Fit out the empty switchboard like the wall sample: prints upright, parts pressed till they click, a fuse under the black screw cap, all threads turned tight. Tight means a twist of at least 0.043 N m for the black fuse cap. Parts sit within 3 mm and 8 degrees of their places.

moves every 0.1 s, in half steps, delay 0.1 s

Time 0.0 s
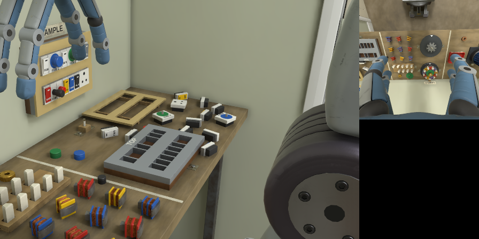C523 R466535367501600500464500407126t518426647i518574647m482574647r482426647e549444333

hold
B500500497
B501500488
B503500475
B504500462
B505500450
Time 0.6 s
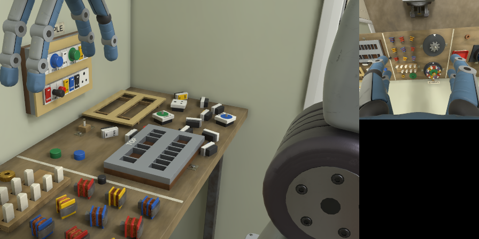C523 R468535374501600500459500409126t518426647i518574647m482574647r482426647e549444335

B506501440
B508501432
B508501426
B508501421
B508502419
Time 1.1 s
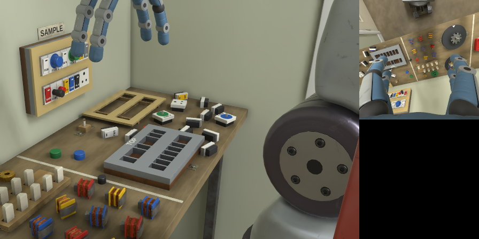C523 R484535407501600500439500421126t518426647i518574647m482574647r482426647e553444349

B509503419
B508503422
B507503426
B506503433
B506503441
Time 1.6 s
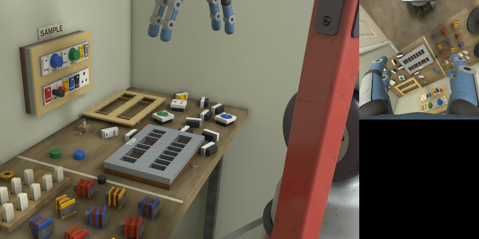C523 R511535438500600499420500441126t518426647i518574647m482574647r482426647e562444364

B504503450
B503503461
B502501474
B501501488
hold
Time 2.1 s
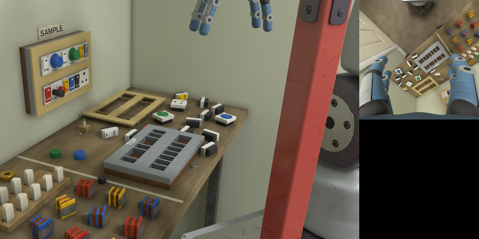C523 R529535451500600499412500453126t518426647i518574647m482574647r482426647e569444371

hold
hold
hold
hold
R491518517500510500500t500502500i500498500m500498500r500502500
R483538537500520500500t500506500i500494500m500494500r500506500
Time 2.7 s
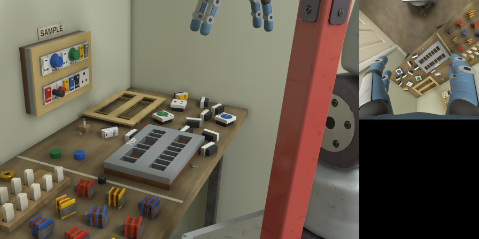C523 R528535451500600500412500453126t518426647i518574647m482574647r482426647e569444371

R472562562500532500500t500509500i500491500m500491500r500509500
R467574577500540500500t500510500i500490500m500490500r500510500
R462584587500544500500t500509500i500490500m500490500r500510500
R460584587502546500500t500507500i500490500m500490500r500510500
R460584587502546502500t500506500i500490500m500490500r500510500
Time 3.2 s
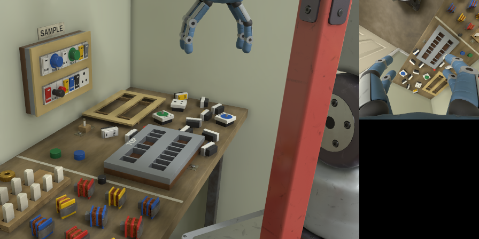C523 R521550466501600499402500480106t518439647i518561647m482561647r482439647e558445392

R460584585502546502500t500505500i500489500m500489500r500511500
R462584585502546500500t500506500i500489500m500489500r500511500
R460586585502546500500t500507500i500489500m500489500r500511500
R460586587502546502500t500508500i500489500m500489500r500511500
R462584587502546502500t500508500i500489500m500489500r500511500
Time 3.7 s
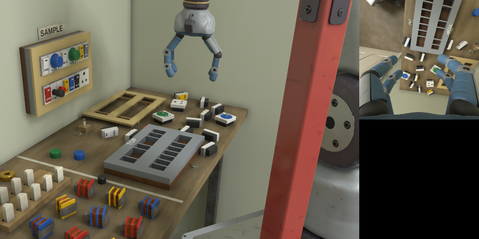C523 R510572488501600499402501521080t518449647i518545647m482545647r482455647e544455420

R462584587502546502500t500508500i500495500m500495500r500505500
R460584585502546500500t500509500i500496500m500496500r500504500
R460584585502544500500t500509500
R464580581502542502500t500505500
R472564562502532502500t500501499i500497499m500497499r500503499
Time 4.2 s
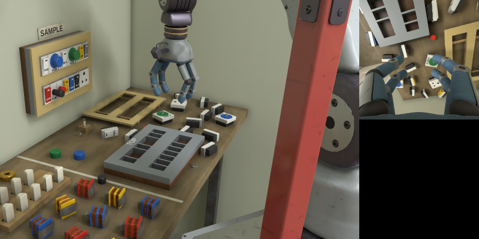C523 R500594511501600500419501559057t518462647i518535647m482535647r482465647e532474444

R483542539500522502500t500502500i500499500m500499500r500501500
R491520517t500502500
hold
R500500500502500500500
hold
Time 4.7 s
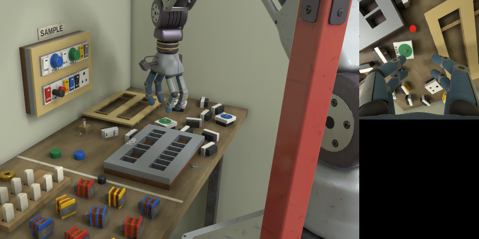C523 R496605520500600499430500572052t518466647i518534647m482534647r482466647e529484453

hold
R502496474500494500500
R506496447500490500500
R508498441500490500500
R507504453500492500500
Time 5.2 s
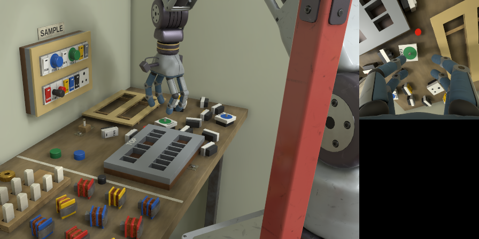C523 R496604515500600500428500569052t518466647i518534647m482534647r482466647e529481450

R504502472500494500500
hold
hold
hold
R498518500
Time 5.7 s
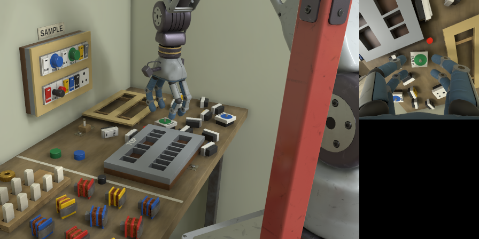C523 R497604508500600500425500566052t518466647i518534647m482534647r482466647e529477447

R498534498
R498542498
R500534500t500502500i500498500m500498500r500502500
R500526500t500505500i500494500m500494500r500506500
R500518500t500505500
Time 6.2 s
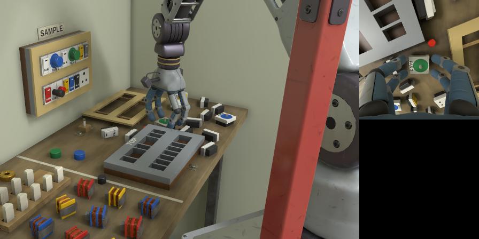C523 R497612508500600500425500566050t518467647i518533647m482533647r482467647e528481450

Rt500505500i500494500m500494500r500506500
Rt500509498i500488497m500488497r500512497
Rt500524492i500467487m500467487r500533487
Rt500535483i500452473m500452473r500548473
R500498500t500529487i500459480m500459480r500541480
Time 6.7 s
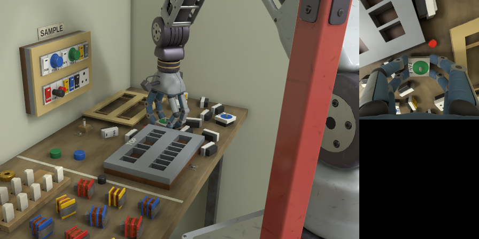C523 R497614508500600500425500566039t518473646i518527646m482527646r482473646e527483450

R500482500t500526490i500463484m500463484r500537484
R500464500t500523491i500465485m500465485r500534485
R500442494500498500500i500466486m500466486r500533486
R495436480500494500500t500522492
R484448449500484500500t500523492
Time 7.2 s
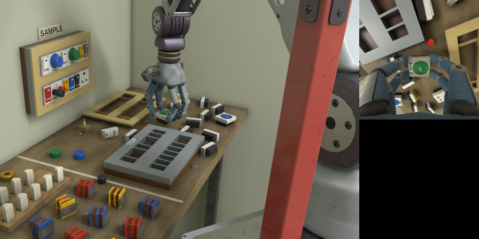C523 R497605507500600500424500565038t518473646i518528646m482528646r482473646e529479448

R474472418500476500500
R469488396500470498500
R466496388498468498500
R469502398498470500500
R474506416498474500500
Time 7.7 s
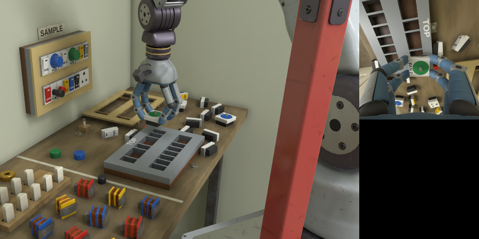C523 R490600484500600500411500546038t518473646i518528646m482527646r482473646e527468433

R484510447498484500500
R492512476
hold
R498504500500500500500
hold
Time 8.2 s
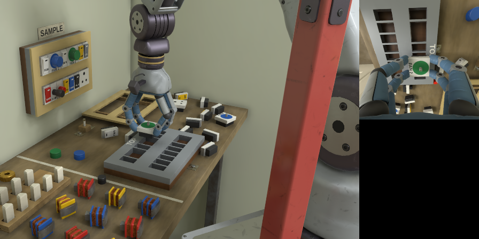C523 R488602474500600500407500537038t518473646i518528646m482527646r482473646e525466428

hold
R500506502496500506500t500522492m500467486r500532487
R502514502495500510500
R502520502495500510500
R502518500495500508500
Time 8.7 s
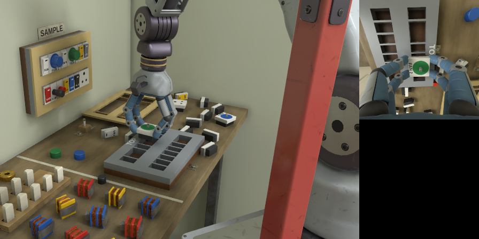C523 R488604475496600497407497537038t518473646i518527646m482527646r482473646e525467430

R502514502t500523492m500466486r500533487
R500508500
R500504500
R502502502
R502502502502500498500
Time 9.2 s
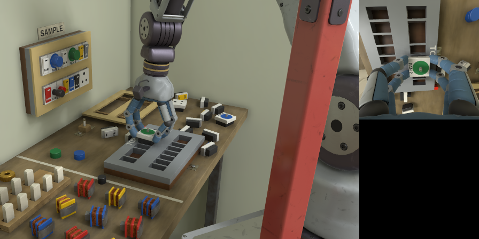C523 R488607475493600495407495537038t518473646i518527646m482527646r482473646e525468432

hold
R500502498504500494500
R498504498505500492500
R496506498506500494500t500522492i500467486m500467487r500532487
R498508500504500496500
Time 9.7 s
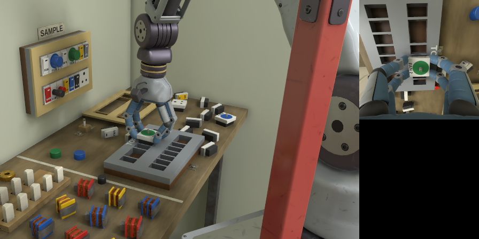C523 R488607475497600498407498537038t518473646i518527646m482527646r482473646e524468432

R500510500
R500510500
R500506500t500523492i500466486m500466486r500533487
hold
hold
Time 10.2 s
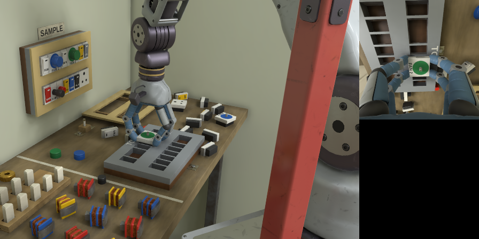C523 R488609475499600500407499537038t518473646i518527646m482527646r482473646e522469432

R500502500t500512497i500482495m500482495r500518495
R500498502t500500499i500499500m500499500r500501500
Rt500499500i500501500m500501500r500499500
hold
Rt500499500
Ri500501500m500500499r500500499
Rt500496500i500505500m500504500r500496500
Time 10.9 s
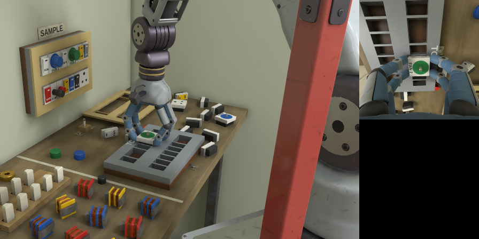C523 R488609475499600499407499537043t518470646i518530647m482530647r482471646e522469432

Rt500492500i500509500m500509500r500491500
R500494500t500492500m500509500r500490500
R500486500t500502500i500497500m500498500r500502500
R500482500500500498500t500509500i500491500m500491500r500509500
R498484500t500512500i500488500m500488500r500512500
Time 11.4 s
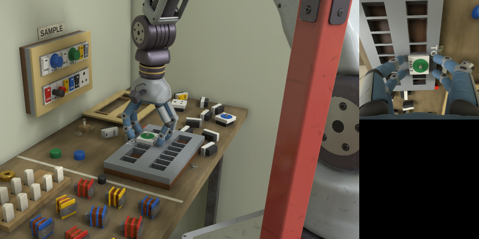C523 R488607475499600499407499537057t518463646i518537647m482537646r482463646e523469431

R498484498502500498500t500511500i500488500m500489500r500511500
R500484500t500510500i500488500m500489500r500511500
R500490500t500504499i500494498m500494499r500506499
Rt500516494i500476490m500476491r500524491
Rt500501500i500498500m500499500r500501500
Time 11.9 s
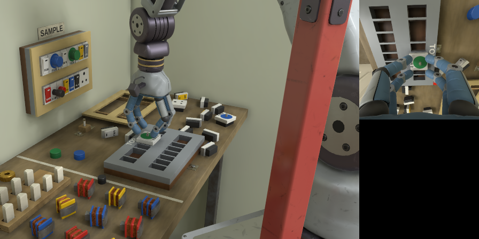C523 R487604475500600500407500537024t518480646i518520646m482521646r482479646e524467429

Rt500498501i500501501m500500501r500499501
Rt500510497i500487495m500486495r500514495
Rt500498502i500504502m500503502r500497502
R500508500t500502500i500497500m500496500r500504500
R500516500t500493503i500512505m500510504r500490504
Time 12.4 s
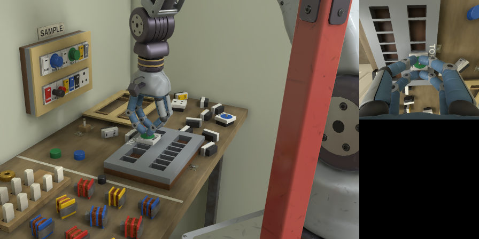C523 R487604475500600500407500537000t518490644i518506642m482507643r482493643e524467429

R500524500
R500524500
R500528500t500498501i500504501m500504501r500496501
R502536500i500505501m500505501r500496501
R500536500t500497502i500505502m500506502r500495502
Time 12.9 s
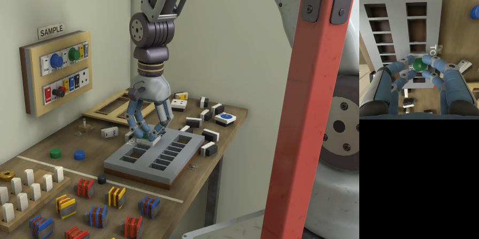C523 R487606475500600500407500537013t519484645i518514645m482514645r482486645e523468431

Ri500506502m500506502r500494502
Rt500500501i500498500m500498500r500502500
Rt500506499i500489497m500489497r500511497
Rt500512495i500481492m500481492r500519492
R500524500t500514495i500479491m500480491r500521491
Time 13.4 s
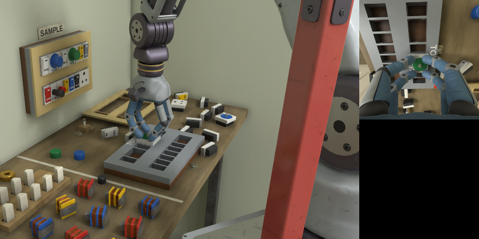C523 R487607475500600500407500537012t519485644i518513644m482512644r482487644e522469431

R496506502t500510498i500490495m500489495r500511495
R496484506t500505500i500499500m500494498r500506498
R501464514502500502500t500503500i500502501m500497499r500503499
R511464541502496502500t500496501i500507502m500504501r500496501
R521478573500494500500t500484503i500520504m500517503r500483503
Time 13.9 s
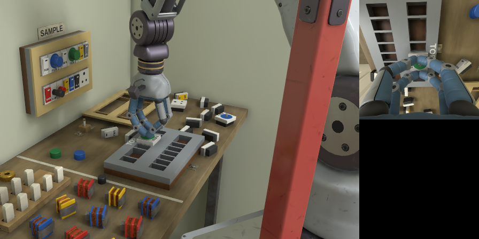C523 R488604476500600500407500537000t518491643i518504642m482506643r482494643e524467430

R529496598500492500500t500477504i500528505m500526504r500474504
R532500608500490500500t500481502i500524503m500523503r500477503
R534504614502490500500
R532504614502490500500t500496500i500506500
R532504614502490500500
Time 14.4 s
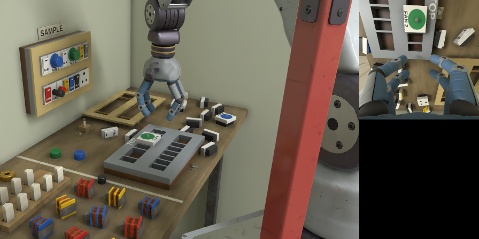C523 R494602500500600500404500530048t518467647i518532646m482532647r482468647e528473441

R532506614500490500500
R534506614500490500500
R534506612502490500500
R532504610502490500500
R529506604502490500500
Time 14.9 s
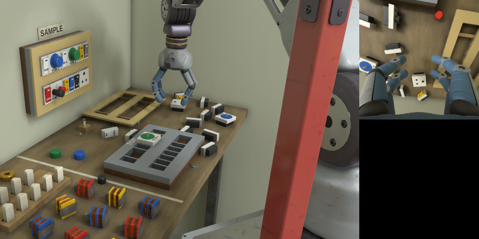C523 R502603530500600499402500521052t518466647i518534646m482534647r482466647e532488457

R522508579502492500500
R514508549
R506506522
R503504508
hold
